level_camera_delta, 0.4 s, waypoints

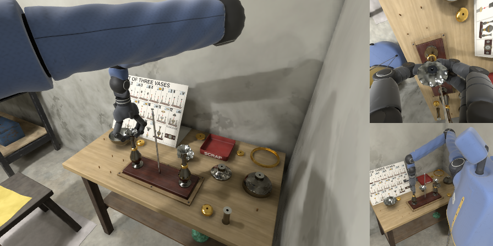R -259 572 773, 1 100 0, 72 -1 69, 17, tips 0 -21 158, 15 18 159, -15 19 160. Base. Camera 1493, -1 54 84, 100 2 0

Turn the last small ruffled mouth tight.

R500500502500574500484t500506498i500497499m500494498 B500500500
